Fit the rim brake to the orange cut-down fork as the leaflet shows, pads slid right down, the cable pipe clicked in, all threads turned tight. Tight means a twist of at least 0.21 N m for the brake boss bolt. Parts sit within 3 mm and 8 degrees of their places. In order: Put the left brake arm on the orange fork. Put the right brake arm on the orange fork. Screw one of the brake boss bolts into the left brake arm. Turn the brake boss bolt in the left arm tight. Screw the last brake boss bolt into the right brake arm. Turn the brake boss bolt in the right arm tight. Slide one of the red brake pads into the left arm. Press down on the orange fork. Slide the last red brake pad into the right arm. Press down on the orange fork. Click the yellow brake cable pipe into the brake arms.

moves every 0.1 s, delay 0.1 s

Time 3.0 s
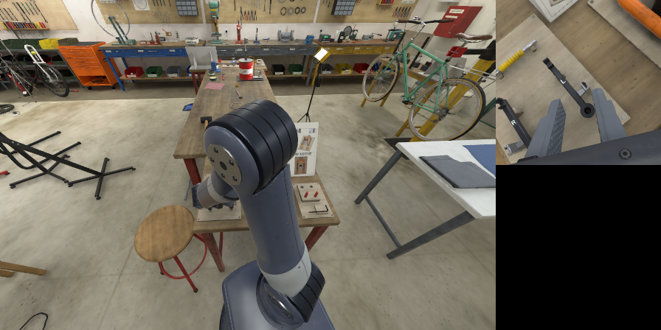C545 R480653355523580555593500463032e501532293

R502518500
R501508500
hold
R501499499
hold
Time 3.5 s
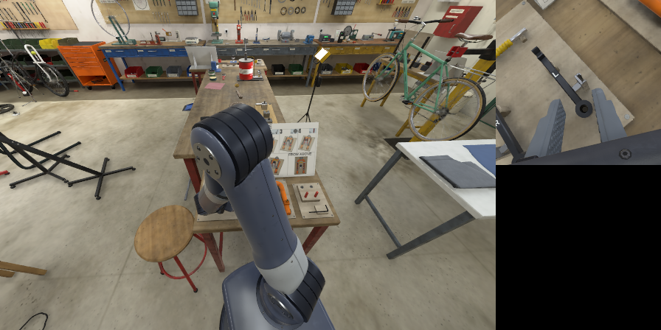C545 R480660355522581555593500463032e494536299

R501504500
R500512499
R500516499500501501500
R501515499
R501514499
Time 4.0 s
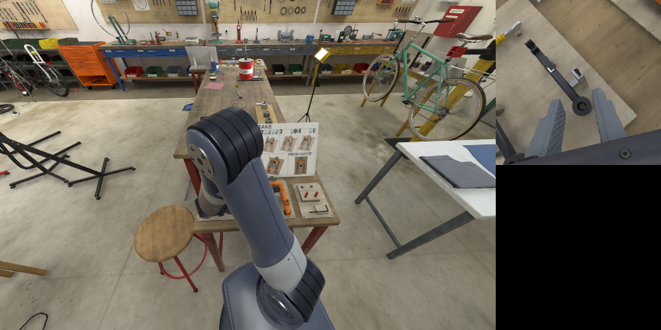C545 R480665354522581555592501462032e491539302

R501513499
R501509500
hold
hold
R501499499500500500468
hold
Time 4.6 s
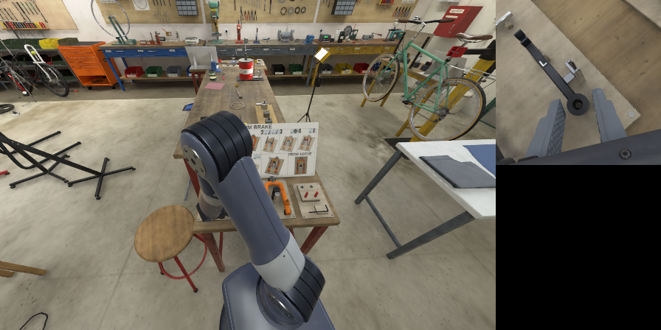C545 R480669354522581554592501462032e487542305

hold
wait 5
R501499500
hold
hold
R501498500
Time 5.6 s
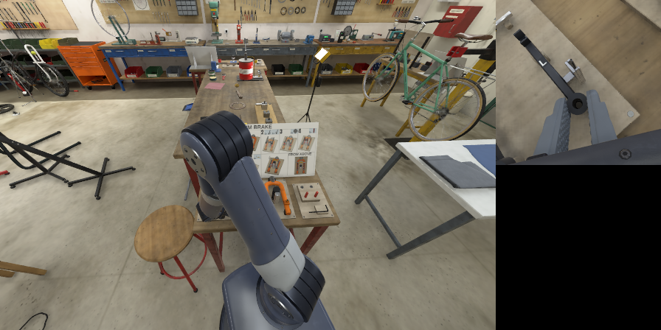C545 R480669354522581554592501462021e487542305

R501490500
R502480500
R503471500
R504468500
R511468501501499500500
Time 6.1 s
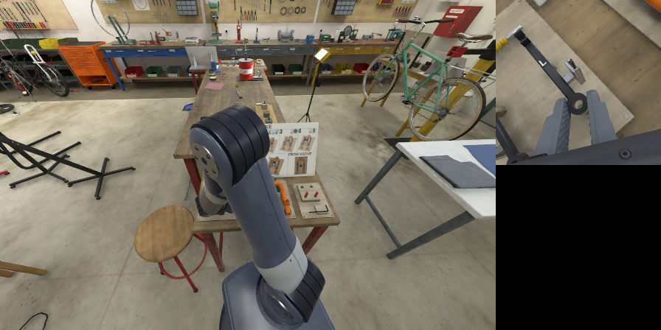C545 R480660354522581554592501462021e493537300

R521472502502498501500
R535482503502497500500
R547491503501497499500
R553498503500498499500
R554501503
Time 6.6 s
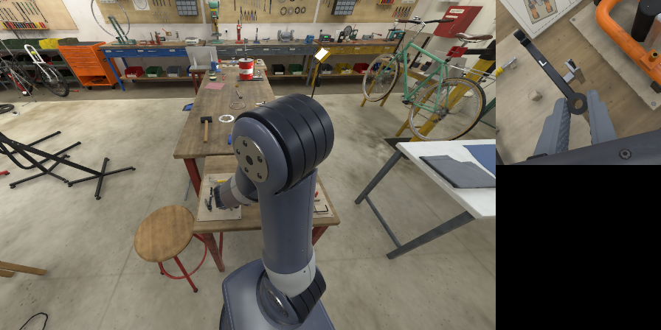C545 R498650356519580557594501466021e510529291

R552502503499501499500
R550502502499503499500
R539501501499504500500
R527500501500504500500
R514500501
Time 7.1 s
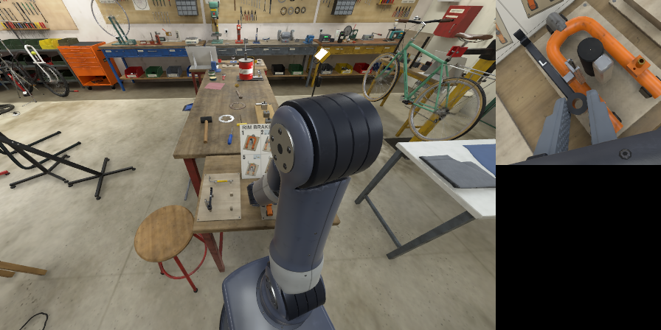C545 R522651357521581555593501463021e520528290

hold
hold
hold
hold
hold
R501506500
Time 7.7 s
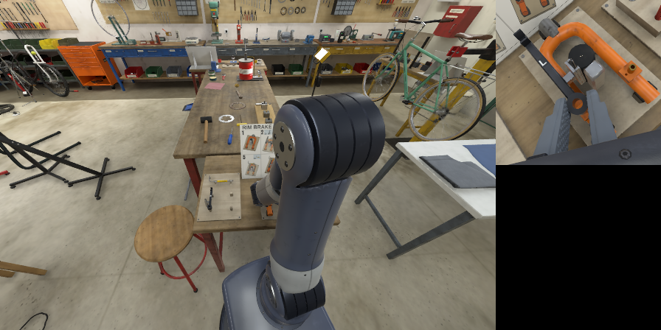C545 R524651357523581555592500462021e521528290

R501513500500501500500
R500517499
R499516499500501500500
R500514499500501500500
R500511500
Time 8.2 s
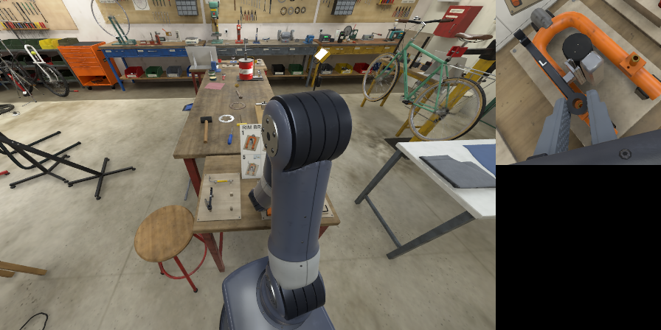C545 R524658357523581554592500460021e518530299

R500510500
R501509500
R501509500
R501508500
R500505500
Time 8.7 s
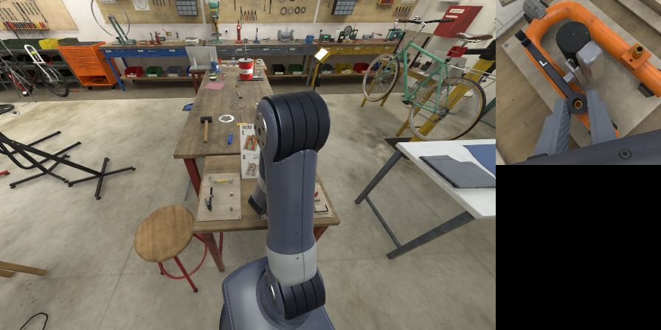C545 R524664357524581554592500460021e516534307

hold
hold
R501500500500500500511
hold
hold
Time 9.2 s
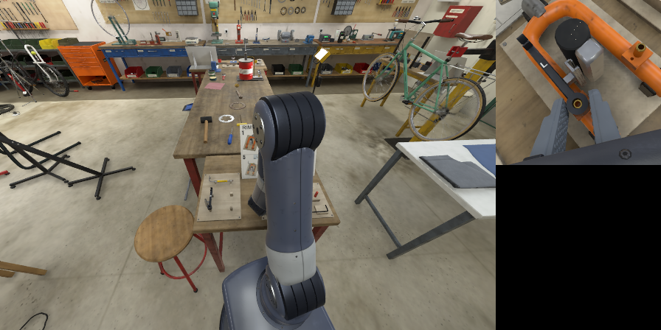C545 R524665357524581554592500460030e515535309

hold
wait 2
R500491500
R499482500
R495477499
R488477499501497500500
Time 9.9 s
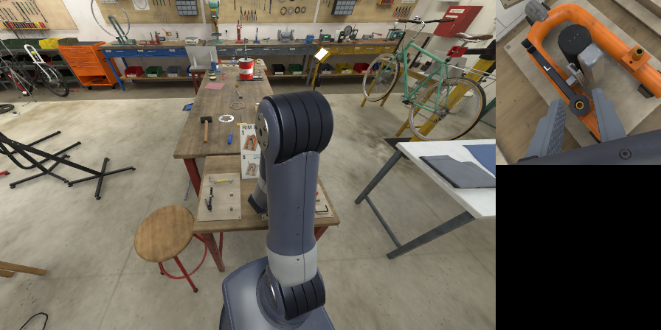C545 R524661357524581554592500460032e517532304

R472484499501491500500
R458493499500485500500
R449498499499482500500
R448500498499482500500
R446500497500482500500
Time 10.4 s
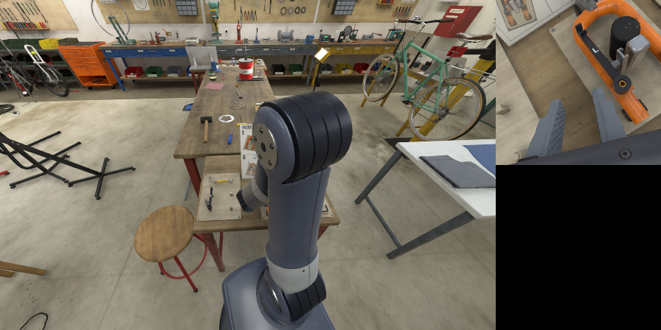C545 R507654356513580558598500478032e515529294

R447500497500482500500
R448500497500483501500
R447500498501484501500
R447500498501485501500
R448501497501485501500
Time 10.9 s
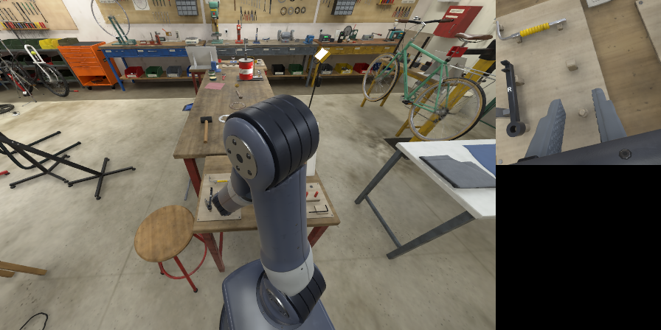C545 R478654355495580560600499510032e506531294

R451503497500487501500
R458507497500490501500
R473513498500494501500
R488517499
R497511500
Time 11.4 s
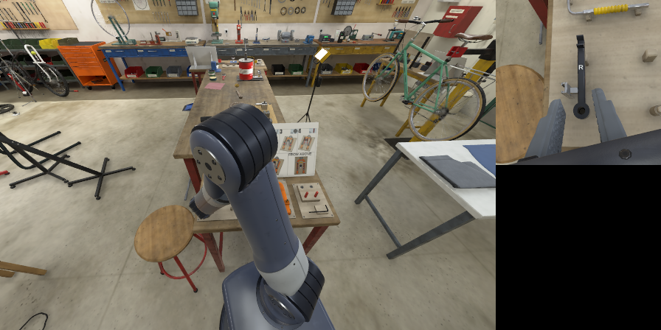C545 R455657353482579558596500530032e495535296

R500503500
hold
hold
hold
R502506499
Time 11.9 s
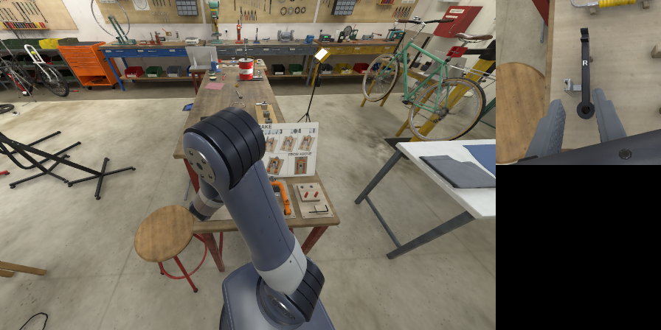C545 R453660353482579558595500530032e492537298

R503512499500499500500
R503514499
R502513499
R501513500
R501510500
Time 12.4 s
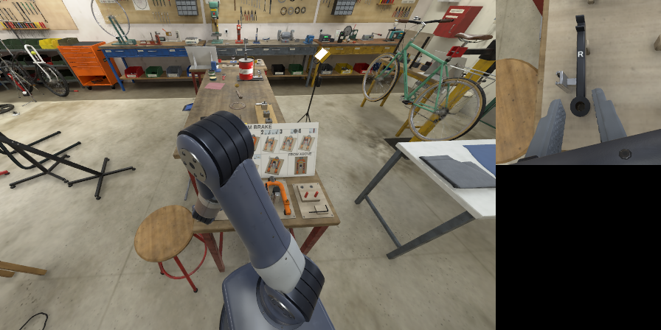C545 R454667353481579558595500531032e488540302

R501506500
hold
hold
R501499499500500500469
hold
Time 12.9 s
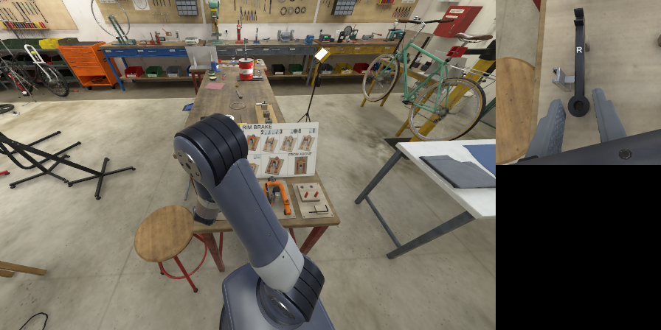C545 R454669353481579558595500531032e485542303

hold
R501500500
hold
hold
R501490500
R501478500
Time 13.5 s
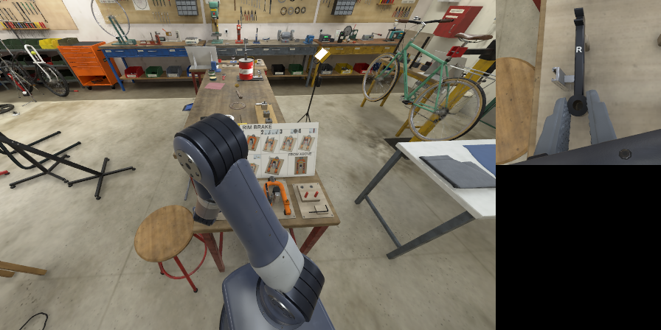C545 R454669353481579558595500531020e485542303

R502469500
R503464500
R508464501
R516468501
R531475502500497500500
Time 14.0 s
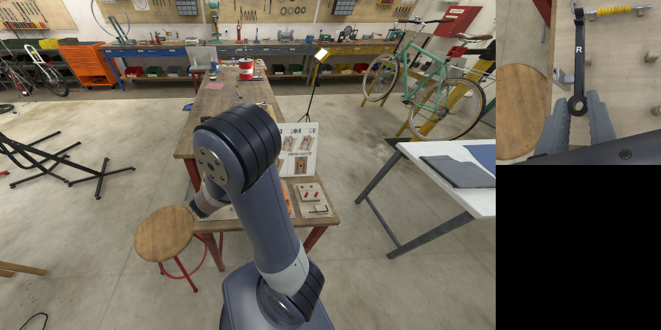C545 R456654353481579558595500531020e498533294

R545484503500495500500
R553492503499496499500
R555498503499498498500
R556500503499499499500
R556500503499499499500
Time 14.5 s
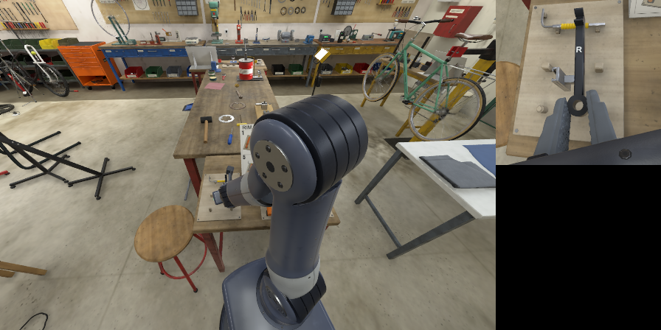C545 R479646354479580556593500536020e517527286

R556500503
R556500503500501500500
R558500504500502500500
R557500504501503500500
R557500504501503500500
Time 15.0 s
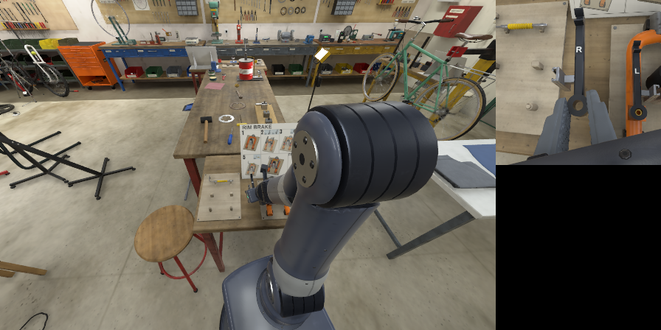C545 R509646356478581555593500537020e526526282

R557500505501504500500
R555501505501504500500
R552503505502504500500
R537510504
R520515502500501500500
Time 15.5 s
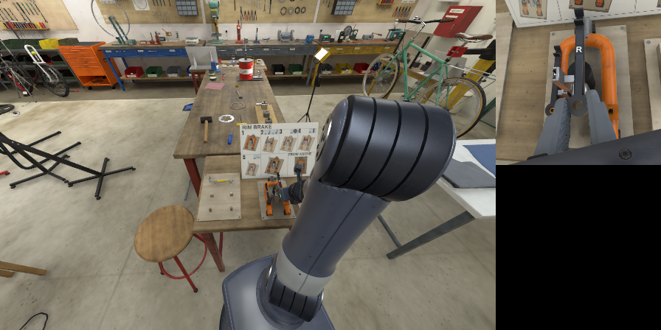C545 R539647358481579558595500531020e534527286

R508512501
hold
hold
hold
hold
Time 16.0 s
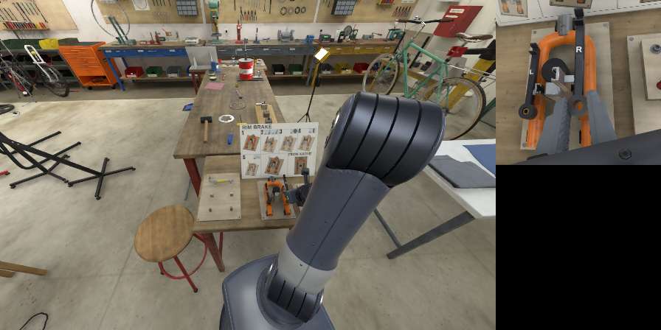C545 R545651359482579558595500530020e539529293

hold
hold
R499500500
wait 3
R501506500500499500500
R502513499500498500500
R502516499500498500500
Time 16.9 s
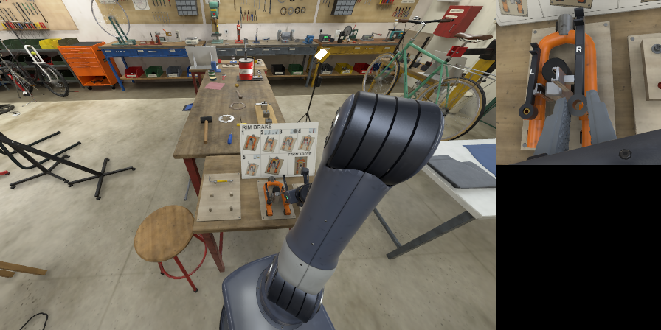C545 R544652359481579558595500531020e539529294

R501516499500498500500
R500514499
R501511499
R500509499
R500509499
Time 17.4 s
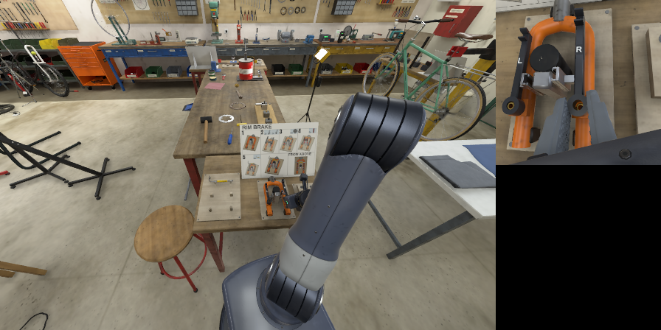C545 R545660359480579557594500533020e545533303

R500509500
R500508500
R500505500
hold
hold
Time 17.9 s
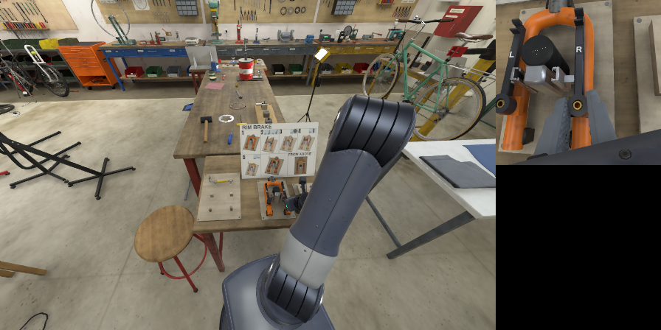C545 R545664359480579558594500533020e548536308

R500501500500500500511
hold
hold
hold
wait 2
R500489500
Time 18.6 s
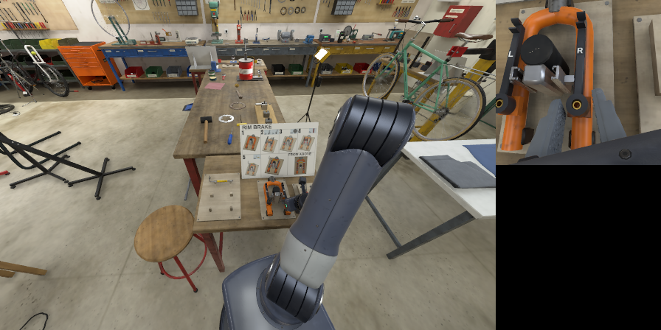C545 R545665359480579557594500533031e548536308

R501479500500499500500
R503474503501495497500
R507476509502489494490
R512484516504476489500
R516494521505463483500
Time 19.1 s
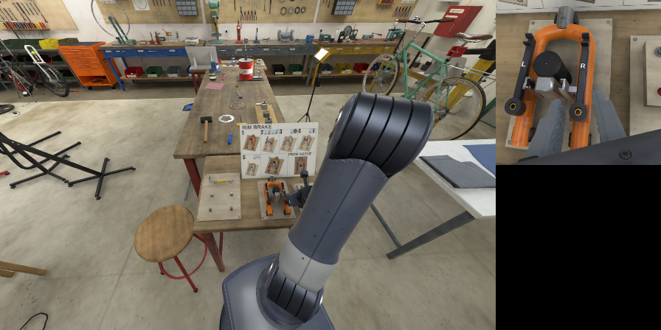C545 R546655361479579557591495541031e543531298

R517500521504456480500
R516501519503454479500
R516501517502454479500
R515502516501455479500
R516502515499457480500
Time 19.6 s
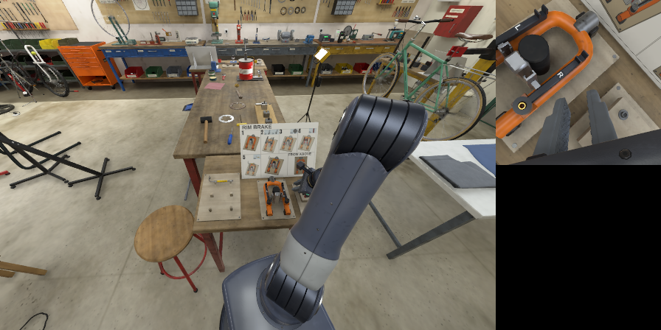C545 R555654371469586541529468590021e548535305

R517502515498457479500
R518502514496457479500
R518502514494458479500
R518505514492459479500
R517509513490459481500
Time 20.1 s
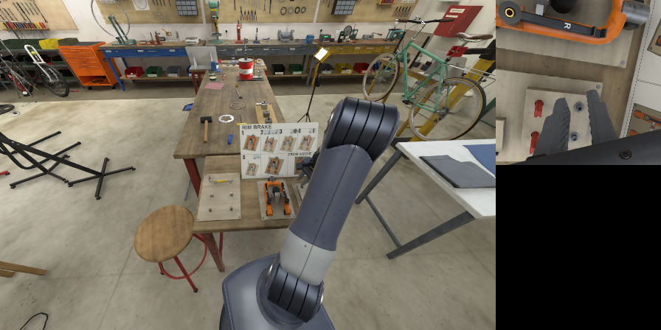C545 R564655379483597514444479580021e548540315

R514516511493459487500
R510522509498460494500
R506523505500466498500
R502519501500476499500
R500511499501488500500
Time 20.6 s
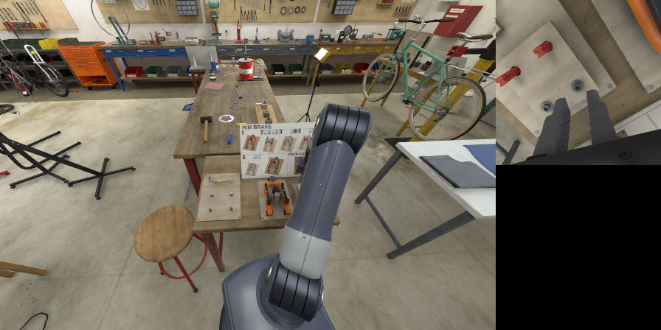C545 R571664385500600500402500522021e549548327

hold
R500499499500500500500
hold
hold
hold
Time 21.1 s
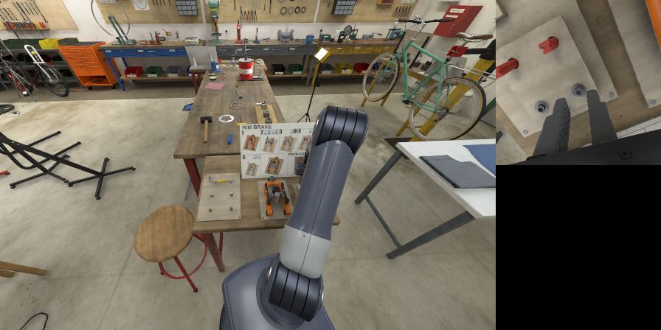C545 R571667385500600500401500511021e549550328

hold
R499500499
R499500498
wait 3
R500504499
R500510498
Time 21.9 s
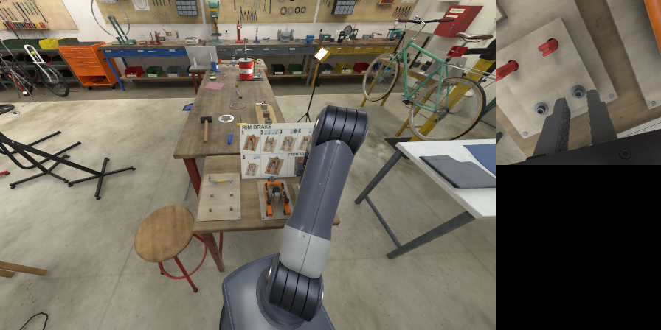C545 R571667385500600500401500511021e549550328

R500512498
R500510499
R499505500501500500500
R499502499
hold
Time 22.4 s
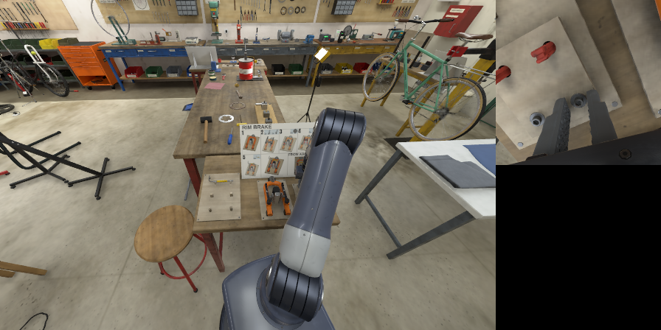C545 R571672384500600500401500511021e550552330

R500499499500500500479
hold
hold
hold
hold
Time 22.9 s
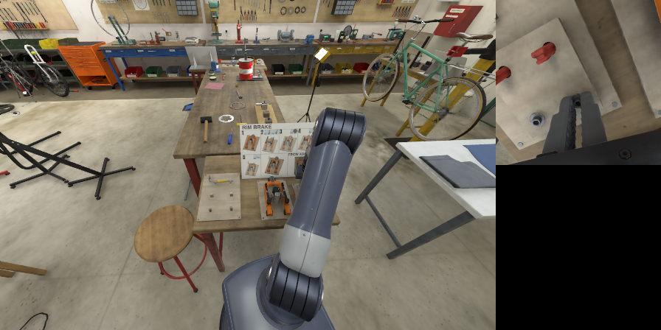C545 R571672384500600500401500511009e550552330

hold
R500490500500492500500
R500480499500483500500
R499471499500474500500
R497467497500467500500
R491466495501462500500
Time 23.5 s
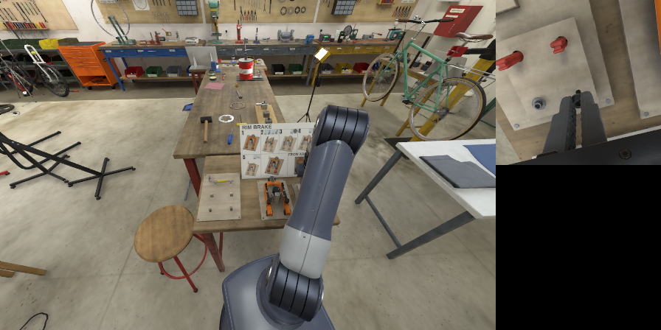C545 R571665384500600500401500488009e549548327

R485470491501460500500
R478478487501457499500
R473485484501454499500
R468492481500451499500
R467496479499450500500
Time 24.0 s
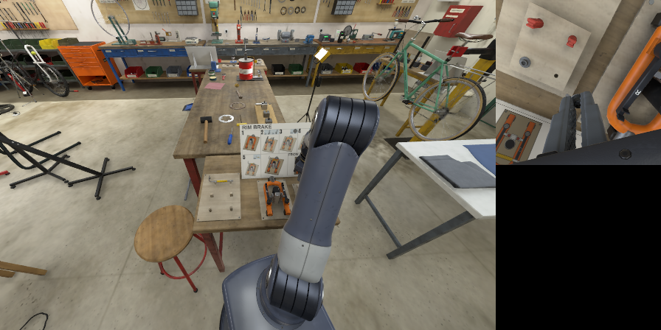C545 R561651379501600502437502422009e541539316

R467499479499450500500
R468500480499450500500
R467500481500450500500
R468499481500451501500
R468499480500451501500
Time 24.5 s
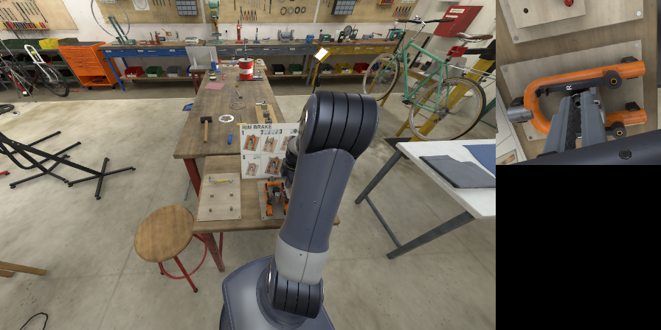C545 R544650368501600501526501403009e533533307

R468500480500452500500
R468502481499453500500
R472505482499458500500
R482509488499467501500
R491512494499477501500
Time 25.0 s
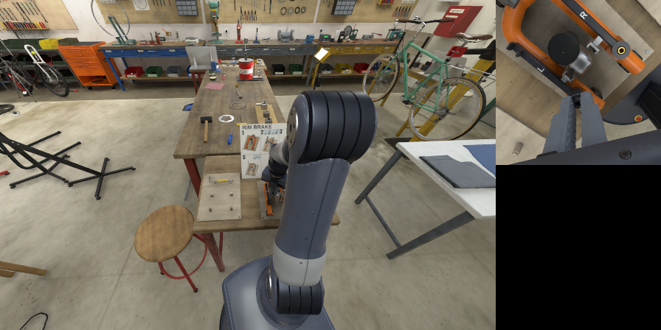C545 R527651358501600501591500458009e527531301

R498508498500488501500
R500502500
hold
hold
hold
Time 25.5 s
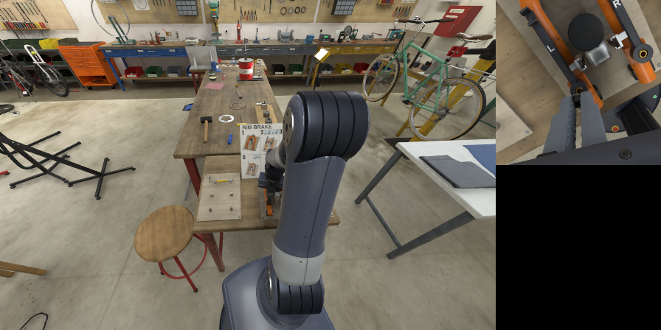C545 R524655357500600500598501479009e526531303

hold
R501500500
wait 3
R500505498
R500511497500500499500
R500512498
R500509499
R500507500
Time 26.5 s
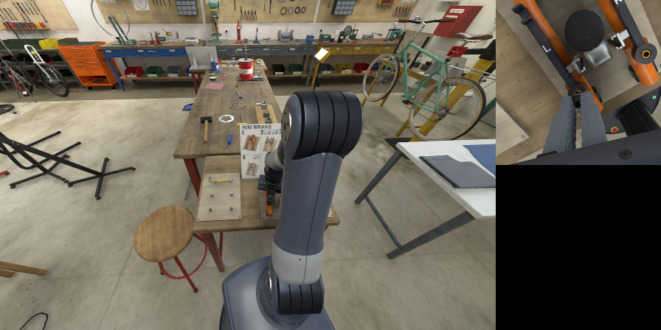C545 R524658356500600500598500479009e526532306

R500507499
hold
R500502499
hold
hold
R500502499500523500500
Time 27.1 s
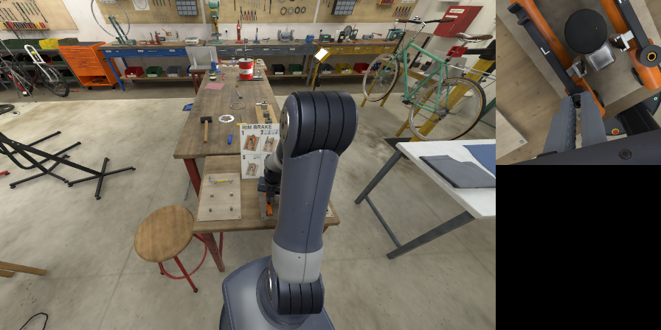C545 R524661356500600501598500479009e526533308

R500502499500546500500
R501502499500554500500
R501502499500556500500
R501502499500556500500
R501502499500557500500
